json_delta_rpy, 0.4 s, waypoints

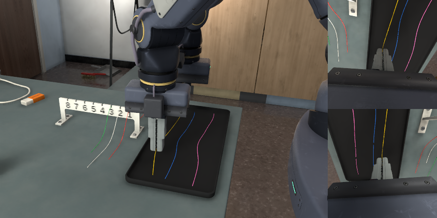R 431 -94 887, 0 0 -100, 99 11 0, 2. L 441 80 887, 0 0 -100, -99 -11 0, 2. Base. Camera 287 592 1215, 24 -87 -43, -96 -28 2

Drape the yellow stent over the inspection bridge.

{"right": {"position": {"x": 60.6, "y": -1.4, "z": 52.5}, "rotation": {"roll": 0.0, "pitch": 0.0, "yaw": -5.2}, "grip": 0.05}, "left": {"position": {"x": 52.3, "y": 1.8, "z": 52.1}, "rotation": {"roll": 0.0, "pitch": -0.1, "yaw": -4.7}, "grip": 0.05}, "base": {"forward": 0.1, "left": -0.2, "turn_left": 0.0}}
